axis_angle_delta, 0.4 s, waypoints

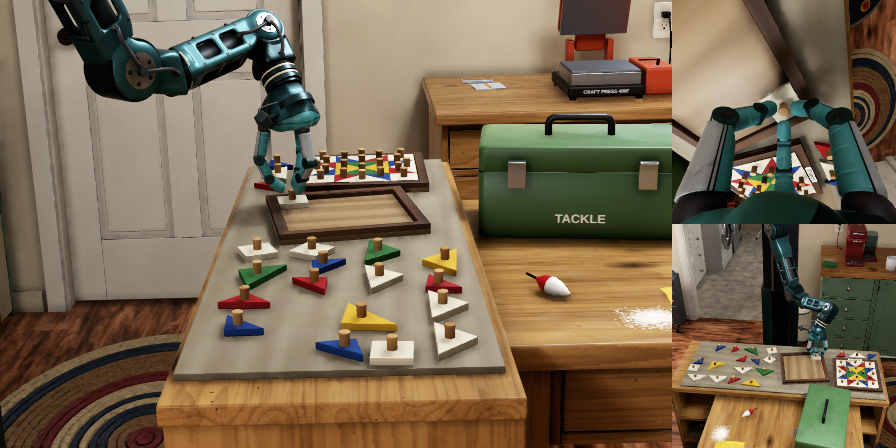R 407 238 955, 0 0 -100, -62 78 0, 20, tips 0 -19 152, 16 9 152, -16 9 152. Base. Camera 524 -1511 1407, -3 96 -29, 100 2 -3

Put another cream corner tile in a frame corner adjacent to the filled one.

position: 0.8 -4.4 2.7; rotation: -0.09 -0.04 -1.00 2.7; gripper: 2.2; thumb: 0.0 0.0 0.0; index: 0.0 0.0 0.0; middle: -0.1 0.0 0.0
base: 0.0 0.0 0.0
